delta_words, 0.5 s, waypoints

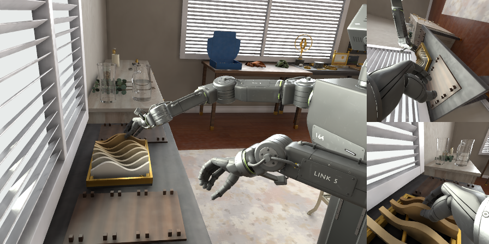R -208 476 1063, -64 76 -12, -26 -7 96, 7, tips 12 28 105, 18 48 105, 4 47 105, -11 46 102, -23 44 92. L 96 411 599, -54 83 -15, 30 2 -95, 26, tips 13 -20 105, 18 -59 105, 3 -59 105, -11 -59 102, -23 -60 92. Base. Camera 1331, 2 36 93, 100 -6 0

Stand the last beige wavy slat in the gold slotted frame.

R right 5 down 17 away 2 tipleft 3 close 7t500515495i499493498m500495497r501498500l500500500 L right 0 open 1t500501500i500500500m500500500r500500500l500500500 B500500500
